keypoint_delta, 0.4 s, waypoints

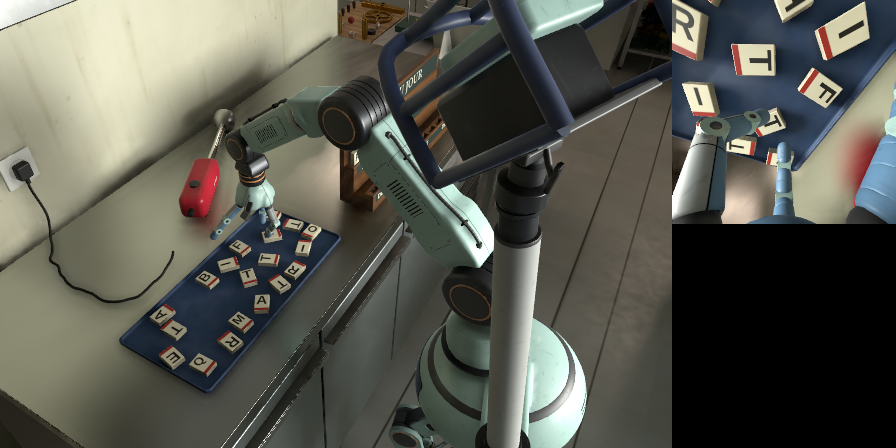R -200 921 1030, 0 100 0, -81 0 59, 100, tips 0 -27 146, 98 57 127, -29 17 147. Base. Camera 971, -1 66 75, 100 1 0

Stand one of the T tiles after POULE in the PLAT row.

R498529501497499499509501500i500500500m501500499
